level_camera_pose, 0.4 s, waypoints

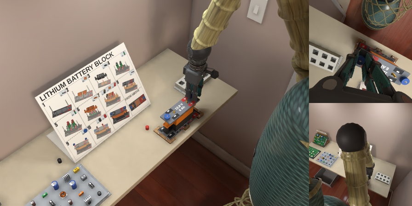R 157 989 937, 0 100 0, -56 0 -83, 20. Camera 1964, 0 75 67, 100 0 0
R539747484500600500444500417020

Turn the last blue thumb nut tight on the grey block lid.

R539745484500600500501500400033
